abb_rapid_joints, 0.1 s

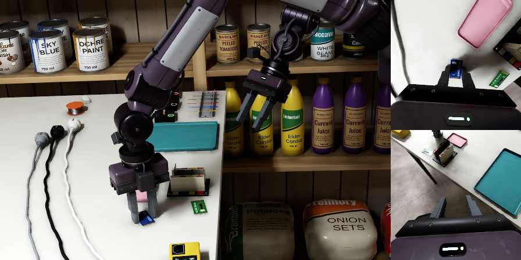R joints 110 1 -129 103 -12 -4 -67, 412 188 81, 12 63 -77, 98 -19 0, 48. L joints -47 133 -17 88 -18 30 -80, 411 561 12, 0 0 -100, -41 -91 0, 27. Torso joints 691. Camera -422 1309 704, 61 -68 -42, -76 -65 -6
T_ROB_R: MoveAbsJ [110.0,0.5,-128.9,102.8,-11.5,-4.0,-66.7], vmax, fine, tool0;
T_ROB_R: g_MoveTo 48.1;
T_ROB_L: MoveAbsJ [-47.1,133.0,-16.9,87.7,-17.8,29.7,-80.4], vmax, fine, tool0;
T_ROB_L: g_MoveTo 27.2;
Set_torso [691.2];

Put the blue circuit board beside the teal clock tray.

T_ROB_L: MoveAbsJ [-46.8,133.0,-17.1,87.8,-17.8,29.9,-80.5], vmax, fine, tool0;
T_ROB_L: g_MoveTo 0.0;
